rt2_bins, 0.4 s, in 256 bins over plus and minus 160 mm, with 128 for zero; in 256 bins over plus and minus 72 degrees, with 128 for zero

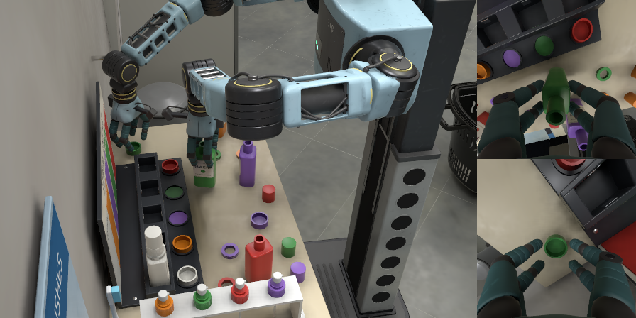R 585 -130 842, 1 0 -100, 59 80 1, 39, tips 19 -28 131, 19 27 131, -19 27 131, -19 -27 131. L 404 45 915, 0 0 -100, -28 -96 0, 30, tips 19 23 130, 19 -24 131, -19 -24 130, -19 23 131. Base. Camera 460 1059 1789, -10 -75 -66, -99 13 0

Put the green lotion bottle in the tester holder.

0 128 128 128 128 128 128 167 128 128 128 128 128 128 128 128 128 128 128 128 169 132 142 127 127 202 220 128 128 128 128 128 128 128 128 128 128 128 128 128 128 128
